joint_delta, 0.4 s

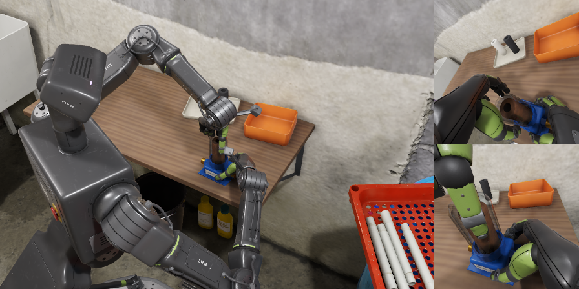R joints 35 30 -43 105 65 -54 38, 459 8 28, -25 68 -69, 93 37 2, 63, tips 16 4 126, 24 83 126, 7 83 125, -10 43 56, -22 42 51. L joints 115 2 -112 93 -83 102 -31, 447 32 135, 0 1 -100, -39 -92 0, 66, tips 15 -6 124, 24 -87 126, 6 -87 125, -10 -40 66, -22 -39 59. Torso joints 337. Base. Camera -158 -826 1063, 43 61 -67, 81 -58 -1

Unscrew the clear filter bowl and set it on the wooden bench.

R502499499499501495503485t504538496i498477496m499481496r500499500l500500500 L534634498708290298163499t501500500i500500500m500500500r500500500l500500500 T499 B500500500
